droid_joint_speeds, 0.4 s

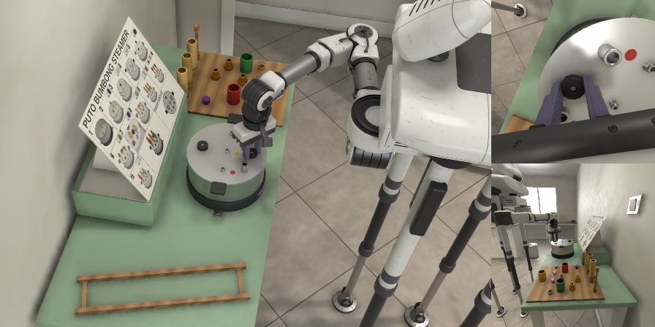R joints 88 91 -87 141 -87 91 -81, 534 -91 143, 1 0 -100, 72 69 1, 29. Torso joints 627. Base. Camera 422 1044 1481, 7 -63 -77, -98 -17 5

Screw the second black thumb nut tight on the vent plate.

[0.01, 0.08, -0.03, 0.00, 0.03, -0.09, 1.99, 1.00, 0.000, 0.000, 0.000, 0.000]
